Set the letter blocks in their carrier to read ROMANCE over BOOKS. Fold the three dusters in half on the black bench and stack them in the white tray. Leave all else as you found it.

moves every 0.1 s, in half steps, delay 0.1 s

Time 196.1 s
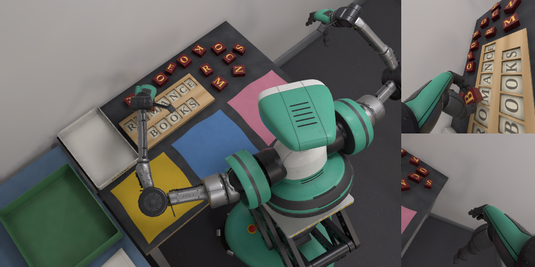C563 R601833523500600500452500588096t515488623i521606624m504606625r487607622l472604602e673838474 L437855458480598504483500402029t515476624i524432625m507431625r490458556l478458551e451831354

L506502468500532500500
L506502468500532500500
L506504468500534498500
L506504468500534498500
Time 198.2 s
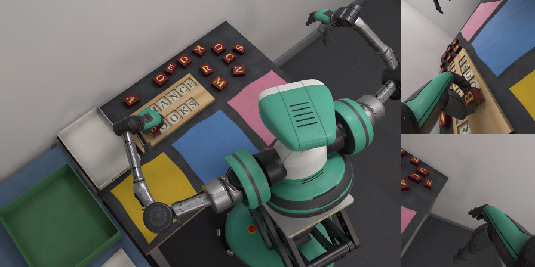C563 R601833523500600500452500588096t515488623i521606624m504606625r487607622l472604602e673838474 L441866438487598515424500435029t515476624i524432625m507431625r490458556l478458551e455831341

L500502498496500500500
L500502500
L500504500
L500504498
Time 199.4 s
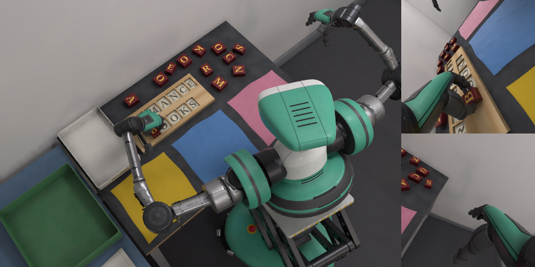C563 R601833523500600500452500588096t515488623i521606624m504606625r487607622l472604602e673838474 L441869437487598513424499435029t515476624i524432625m507431625r490458556l478458551e455831341

hold
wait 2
Lt501491498i500504499m500504499
Lt500499500i500501500m500501500
Lt500501500i500499500m500499500
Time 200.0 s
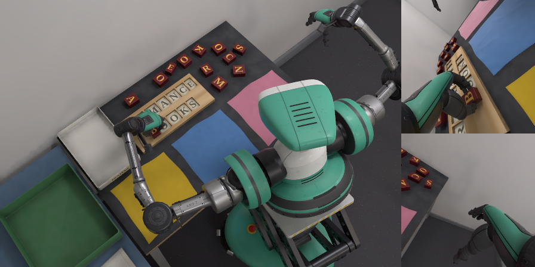C563 R601833523500600500452500588096t515488623i521606624m504606625r487607622l472604602e673838474 L441869437487598513424499435029t515476624i524432625m507431625r490458556l478458551e455831341

Lt500501500i500498500m500498500
Lt500501500i500497500m500497500
Lt500502500i500496500m500497500
Lt500509500i500489500m500492500r500502502l500502502
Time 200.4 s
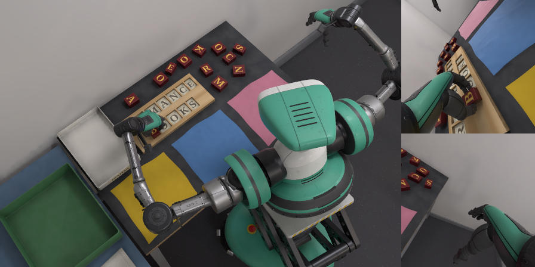C563 R601833523500600500452500588096t515488623i521606624m504606625r487607622l472604602e673838474 L441869437487598513424499435033t515478624i524430625m507429625r490458556l478458551e455831341

Lt500513500i500482500m500487500r500501506l501502503
Li500487500m500488500r500501506l501502506
Lt500507500i500494500
Lr500500502
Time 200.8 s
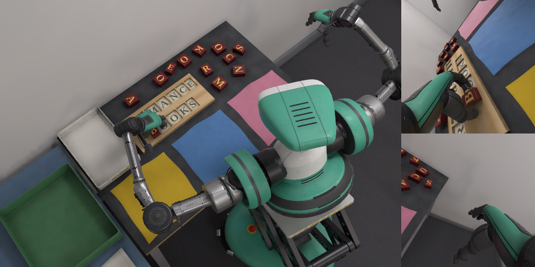C563 R601833523500600500452500588096t515488623i521606624m504606625r487607622l472604602e673838474 L441869437487598513424499435058t515489624i524414625m507417625r490460561l479460555e455831341

L500500500t500501500i500501500r500500502l500500502
Lr500500502l500500502
Lr500500502
Lr500500502
hold
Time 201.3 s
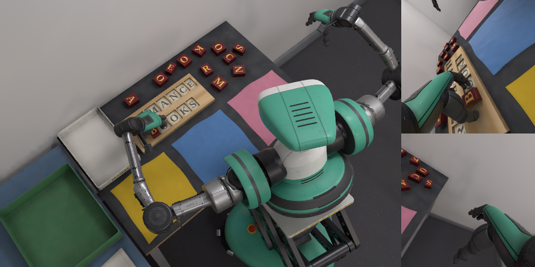C563 R601833523500600500452500588096t515488623i521606624m504606625r487607622l472604602e673838474 L441869437487598513424499435062t515492624i524414625m507414625r490460565l478461559e455831341

L500496500
L502490500
L502480500
L500470500
L500472500
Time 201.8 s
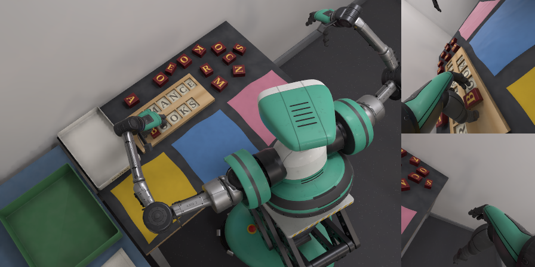C563 R601833523500600500452500588096t515488623i521606624m504606625r487607622l472604602e673838474 L441867437487598513424499435062t515492624i524414625m507414625r490460566l478461559e455831341

hold
hold
hold
L501484508
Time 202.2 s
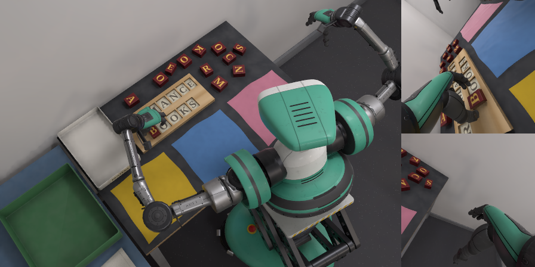C563 R601833523500600500452500588096t515488623i521606624m504606625r487607622l472604602e673838474 L441864437487598513424499435062t515492624i524414625m507414625r490460566l478461559e455831342

L501468518500496500500
L504470528500484500500
L508478533500474500500
L511486535500470500500
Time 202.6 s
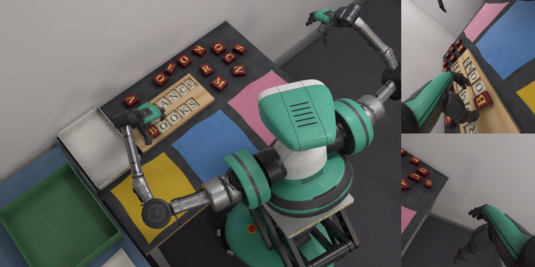C563 R601833523500600500452500588096t515488623i521606624m504606625r487607622l472604602e673838474 L441859441486598512428499431062t515492624i524414625m507414625r490460566l478461559e454831345

L509490537502466500500
L509494537502466500500
L509494535500466502500
L509494535500466502500
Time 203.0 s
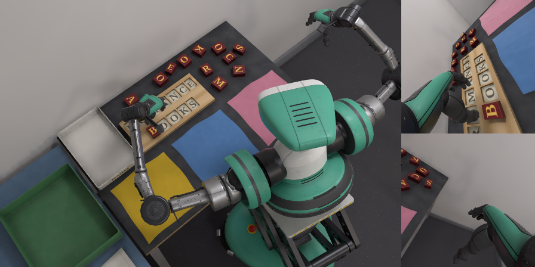C563 R601833523500600500452500588096t515488623i521606624m504606625r487607622l472604602e673838474 L443857449484598509446499416062t515492624i524414625m507414625r490460566l478461559e452831348

L507496538502466502500
L507496540502466500500
L507496538500466500500
L507498538500466502500
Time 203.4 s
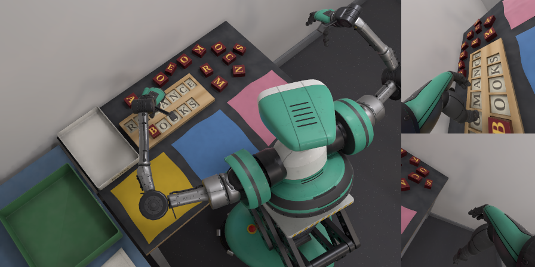C563 R601833523500600500452500588096t515488623i521606624m504606625r487607622l472604602e673838474 L445856457482598505470499405062t515492624i524414625m507414625r490460566l478461559e451832353

L505498540500464502500
L505498540500464502500
L503500542500466502500
L503502544500466502500e495492548
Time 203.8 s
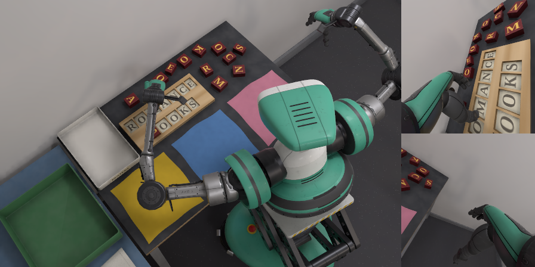C563 R601833523500600500452500588096t515488623i521606624m504606625r487607622l472604602e673838474 L446856465480598499496499400062t515492624i524414625m507414625r490460566l479461559e449832362

L503502544500466500500e498492552
L501500542502466502500
L501504542500466502500
L501504544500466502500
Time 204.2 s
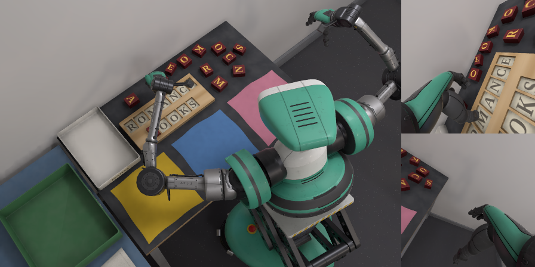C563 R601833523500600500452500588096t515488623i521606624m504606625r487607622l472604602e673838473 L446856475481598495522499402062t515492624i524414625m507414625r490460566l479461559e449831373

L501504546500466502500
L499504546500466502500
L499504546500466502500
L497506548500466502500
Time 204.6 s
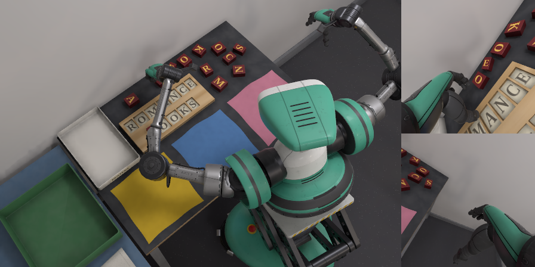C563 R601833523500600500452500588096t515488623i521606624m504606625r487607622l472604602e673838473 L446857485482598490546499411062t515492624i524414625m507414625r490460566l479461559e450831387

L497508546500466502500
L499512542500470502500e520492555
L499518536500476502500
L500526526500486500500
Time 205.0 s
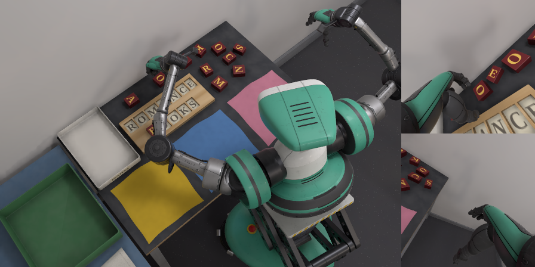C563 R601833523500600500452500588096t515488623i521606624m504606625r487607622l472604602e673838474 L446859494484598485567499426062t515492624i524414625m507414625r490460566l479461559e455830401

L501528516
L500524506
L500514502
hold
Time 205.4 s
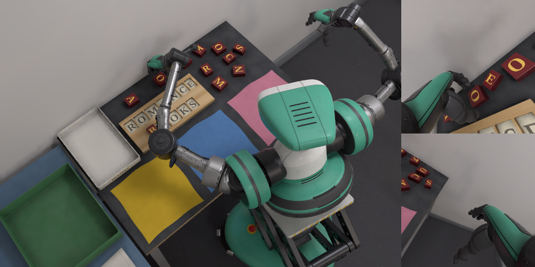C563 R601833523500600500452500588096t515488623i521606624m504606625r487607622l472604602e672839474 L446865498485598484571499430062t515492624i524414625m507414625r490460566l479461559e457831406

L500502500
hold
hold
hold
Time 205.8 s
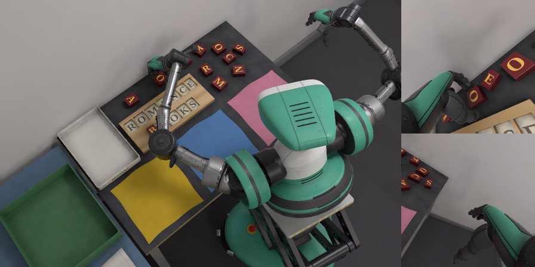C563 R601833523500600500452500588096t515488623i521606624m504606625r487607622l472604602e673839474 L446866499485598484571499430062t515492624i524414625m507414625r490460566l479461559e457832406

hold
L502504500
L502508500502500500500
L500510498
L500510498
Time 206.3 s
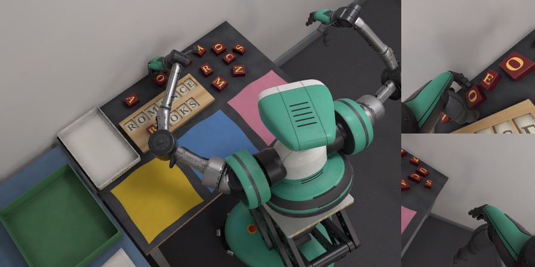C563 R601833523500600500452500588096t515488623i521606624m504606625r487607622l472604602e673839474 L446867499485598485571500430062t515492624i524414625m507414625r490460566l479461559e457832405

L500510500
L500510500
L500510500
L500510500
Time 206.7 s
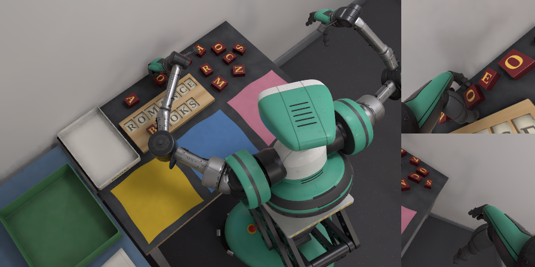C563 R601833523500600500452500588096t515488623i521606624m504606625r487607622l472604602e673839474 L446869499485598485571500430062t515492624i524414625m507414625r490460566l479461559e457833405

L500508498
L500506498
L500504500
hold
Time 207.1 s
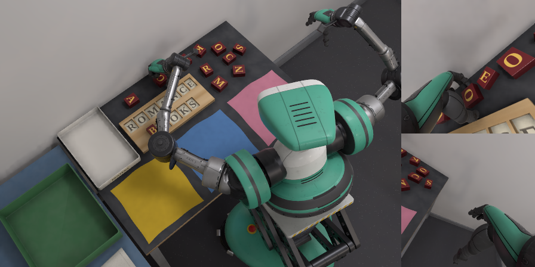C563 R601833523500600500452500588096t515488623i521606624m504606625r487607622l472604602e673839474 L446871499485598485571500430062t515492624i524414625m507414625r490460566l479461559e456834405

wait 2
Lt500494500i500506500m500506500
Lt500489500i500512500m500511500
Lt500488500i500512500m500512500
Lt500489500i500510500m500510500
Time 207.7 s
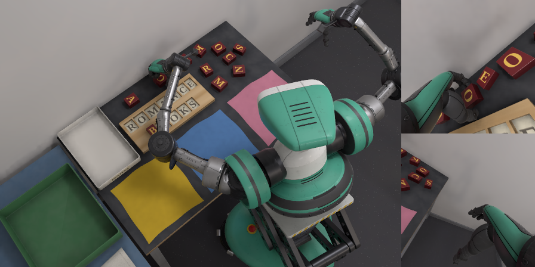C563 R601833523500600500452500588096t515488623i521606624m504606625r487607622l472604602e673839474 L446871499485598485571500430052t515487624i524420625m507420625r490460566l479461559e456834405

Lt500498500i500501500m500501500r500500499
Lt501491498i499503499m499503498r500500497l500500498
Lt501484497i499506499m499506498l501500497
Lt501484497i499507499m499507498r500500497
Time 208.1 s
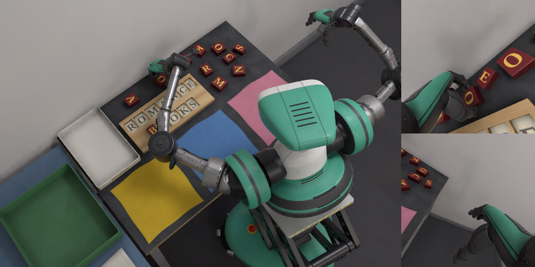C563 R601833523500600500452500588096t515488623i521606624m504606625r487607622l472604602e673839474 L446871499485598485571500430042t515482624i524425625m506425625r490460564l478461558e456834405

Lt501483497i499510499m500509498r500500497l501499498
Lm500510498l501499498
Lr500500497l500500498
Ll500500498
Lr500499497l500500498
hold
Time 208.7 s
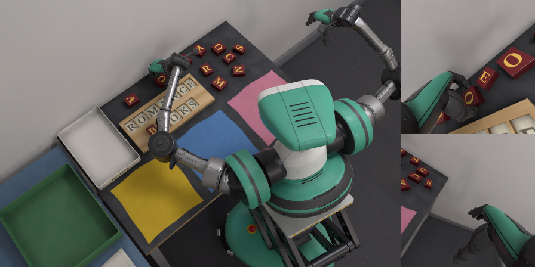C563 R601833523500600500452500588096t515488623i521606624m504606625r487607622l472604602e673839474 L446871499485598485571500430041t515482624i523426626m506426625r490460560l479460554e456834405

Lr500499497l500499498
hold
hold
Lt500482496r500499499l500499499
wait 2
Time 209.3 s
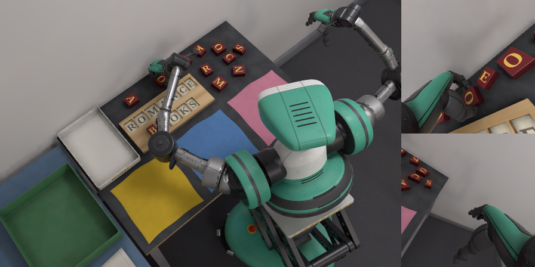C563 R601833523500600500452500588096t515488623i521606624m504606625r487607622l472604602e673839474 L446871499485598485571500430041t515482624i523426626m506426625r490458556l478459551e456834405

L500482496
L500460494
L497438488500502500500
L495426484500508500500e495468486
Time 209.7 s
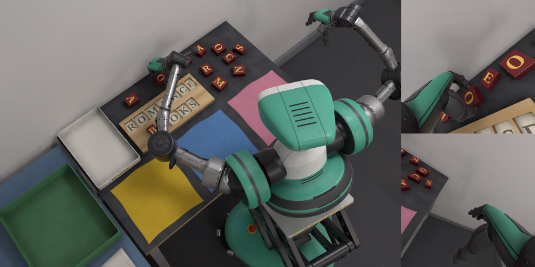C563 R601833523500600500452500588096t515488623i521606624m504606625r487607622l472604602e673839474 L445866498485598485571500430041t514482624i523426626m506426625r490458556l478458551e456833404

L492444476500518500500
L490470471500528500500
L488488467500534500500
L488492469500534500500
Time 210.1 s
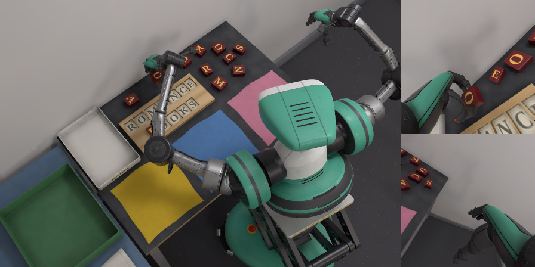C563 R601833523500600500452500588096t515488623i521606624m504606625r487607622l472604602e673838474 L443856493483598488559500419041t514482624i523426626m506426625r490458556l478458551e454829398

L490492469500534500500
L490492469500534500500
L490494469500534500500
L488496469500534498500
